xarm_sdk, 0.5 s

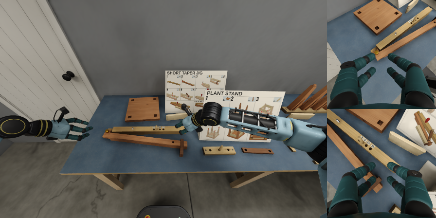R 489 -98 129, 38 33 -86, 65 -76 0, 24, tips 19 -20 131, 19 20 131, -19 20 131, -19 -21 131. L 441 369 174, 50 -41 -76, -64 -77 0, 25, tips 18 21 131, 19 -21 131, -19 -21 131, -19 21 131. Base. Head 0 45. Camera 134 1 617, 70 0 -71, 0 -100 0
right.set_servo_cartesian([489.1, -97.5, 129.0, -179.8, -30.6, 40.7])
right.set_gripper_position(185)
right.move_thumb(18.8, -20.3, 131.3)
right.move_index(18.6, 20.2, 131.3)
right.move_middle(-18.6, 20.3, 131.2)
right.move_ring(-18.6, -20.5, 131.0)
left.set_servo_cartesian([440.7, 369.1, 174.1, -179.7, -40.4, -39.9])
left.set_gripper_position(193)
left.move_thumb(18.3, 20.8, 131.3)
left.move_index(18.6, -20.8, 131.1)
left.move_middle(-18.6, -21.1, 131.2)
left.move_ring(-18.6, 20.7, 131.1)
base.move(0.0, 0.0, 0.0)
head.move(-0.1, 45.1)

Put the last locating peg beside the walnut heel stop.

right.set_servo_cartesian([440.0, -231.6, 121.1, -179.6, -30.1, 40.6])
right.set_gripper_position(182)
right.move_index(18.6, 20.3, 131.2)
right.move_middle(-18.6, 20.4, 131.2)
right.move_ring(-18.6, -20.6, 130.9)
left.set_servo_cartesian([440.6, 368.7, 174.2, -179.6, -40.3, -40.0])
left.set_gripper_position(196)
left.move_thumb(18.4, 20.6, 131.6)
left.move_index(18.6, -21.5, 131.4)
left.move_middle(-18.6, -21.5, 131.5)
left.move_ring(-18.6, 21.1, 131.2)
base.move(0.1, -0.1, 0.0)
head.move(-0.2, 45.0)
